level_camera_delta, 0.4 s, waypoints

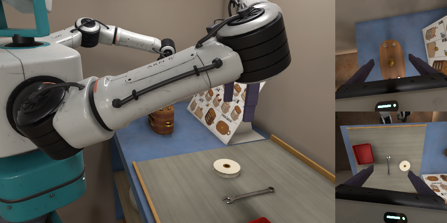R 185 257 669, 0 100 0, -15 0 99, 128. L -30 417 1171, -12 93 35, 95 0 32, 128. Base. Camera 552, 0 38 93, 100 -1 0

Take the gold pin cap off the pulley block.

R500500500 L499568502
